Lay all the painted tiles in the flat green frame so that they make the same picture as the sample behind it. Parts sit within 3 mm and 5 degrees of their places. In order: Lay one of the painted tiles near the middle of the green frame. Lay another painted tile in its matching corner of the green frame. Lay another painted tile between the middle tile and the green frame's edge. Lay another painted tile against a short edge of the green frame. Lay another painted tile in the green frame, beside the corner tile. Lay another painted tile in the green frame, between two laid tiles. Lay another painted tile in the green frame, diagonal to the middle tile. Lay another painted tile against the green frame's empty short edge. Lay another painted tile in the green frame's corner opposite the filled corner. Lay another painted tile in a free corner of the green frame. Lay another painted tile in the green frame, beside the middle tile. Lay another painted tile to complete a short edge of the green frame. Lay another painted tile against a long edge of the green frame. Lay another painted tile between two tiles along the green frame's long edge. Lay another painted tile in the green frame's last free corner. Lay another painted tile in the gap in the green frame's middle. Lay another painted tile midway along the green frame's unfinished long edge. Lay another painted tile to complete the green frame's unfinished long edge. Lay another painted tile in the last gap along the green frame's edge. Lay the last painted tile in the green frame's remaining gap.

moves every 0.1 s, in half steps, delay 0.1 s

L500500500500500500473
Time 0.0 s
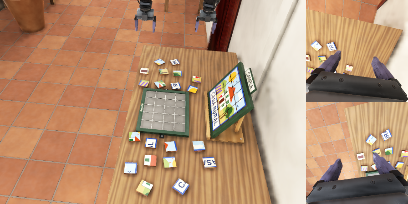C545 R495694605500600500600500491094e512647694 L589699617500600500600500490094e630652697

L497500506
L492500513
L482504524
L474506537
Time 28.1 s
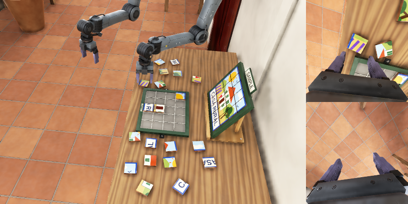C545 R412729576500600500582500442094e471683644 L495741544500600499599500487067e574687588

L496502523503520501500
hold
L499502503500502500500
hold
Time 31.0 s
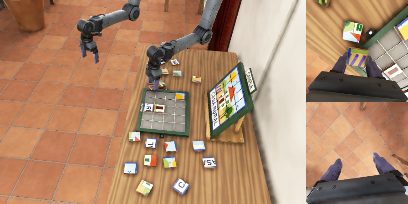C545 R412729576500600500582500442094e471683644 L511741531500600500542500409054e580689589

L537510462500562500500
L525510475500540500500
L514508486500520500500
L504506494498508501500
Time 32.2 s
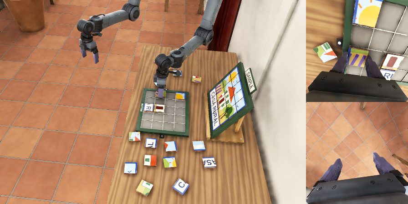C545 R412729576500600500582500442094e471683644 L520747521500600500490500400054e581688587

L500510500
L500506500500500500513
hold
hold
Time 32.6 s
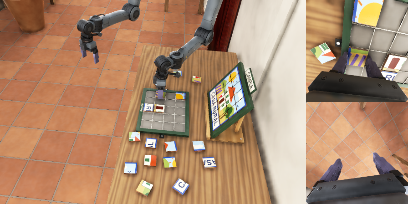C545 R412729576500600500582500442094e471683644 L520748521500600500490500400054e581688586

hold
hold
hold
L500498500
L500486500
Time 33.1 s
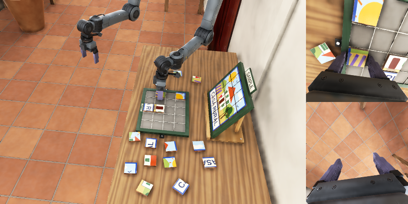C545 R412729576500600500582500442094e471683644 L520748521500600500490500400067e581688586

L501474502
L501472513500496500500
L499476530500492500500
L500484556500486500500
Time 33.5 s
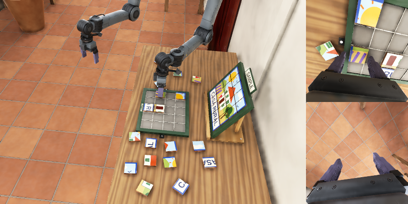C545 R412729576500600500582500442094e471683644 L520742525500600500493500400067e581689590

L499490575502480499500
L499494592502476499500
L499496603500472500500
L502498609500472500500
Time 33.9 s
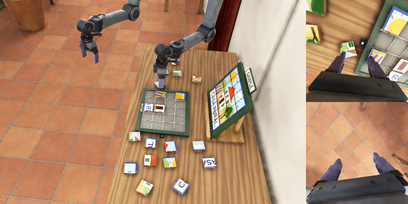C545 R411729576500600500582500442094e471683644 L520741544500600500512500401067e590690601

L499500608502472499500
L498502606502472499500
L498500606500472500500
L501500607500472500500
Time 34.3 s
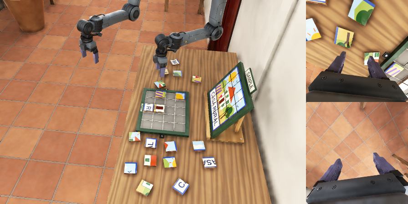C545 R411729576500600500582500442094e471683644 L519741566500600500531500405067e599690606

L499502608502472499500
L498500606503470501500
L497500602501472502500
L498502589500476500500
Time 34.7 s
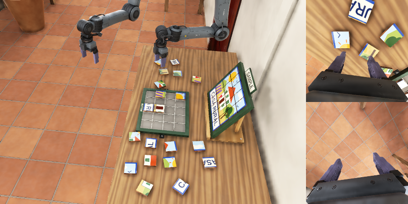C545 R412729576500600500582500442094e471683644 L519741593500600500553500415067e610689602

L499504569502482499500
L498504546503488501500
L499502524
L501502508500498500500
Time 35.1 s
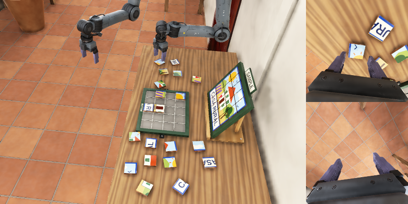C545 R412729576500600500582500442094e471683644 L519741604500600500561500421067e610689599

hold
L499502498
hold
hold
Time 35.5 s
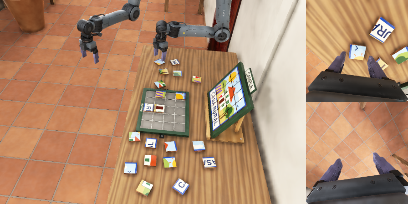C545 R412729576500600500582500442094e471683644 L519742604500600500562500421067e610689599

hold
L500518500500496500500
L500536500500494500500
L500540500500496500500
L500532500500498500500
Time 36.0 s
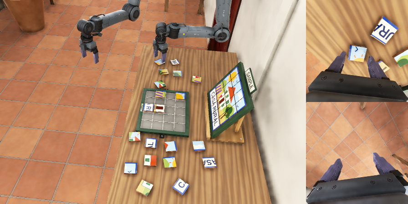C545 R412729576500600500582500442094e471683644 L519747604500600500564500423067e610689599

L500520500
L500512500500500500460
L500504500500500500460
L500500500500500500460
